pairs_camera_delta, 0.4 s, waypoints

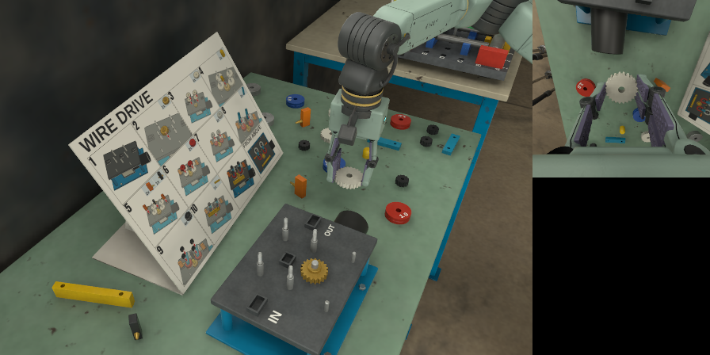R 151 -11 834, 0 76 65, -92 -25 30, 47. Base. Camera 1467, 0 -76 -65

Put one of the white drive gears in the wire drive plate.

position x=-65 y=+44 z=-140 rotation rx=+0.3 ry=+1.3 rz=+1.2 grip=-9 | base forward=+0 left=+0 turn_left=+0.0
